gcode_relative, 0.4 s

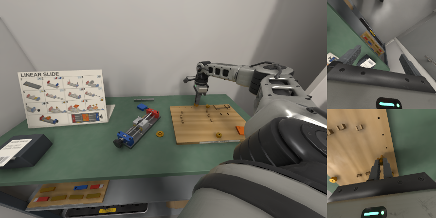R 388 -612 78, 0 0 -100, 73 -69 0, 11. L 420 262 301, 0 0 -100, 0 100 0, 110. Base. Head -43 36. Camera 104 -60 444, 59 -55 -59, -68 -73 0

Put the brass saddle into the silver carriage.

T1 G91 G1 X29.8 Y87.8 Z11.9 A0.0 B-0.2 C8.9 S0.1
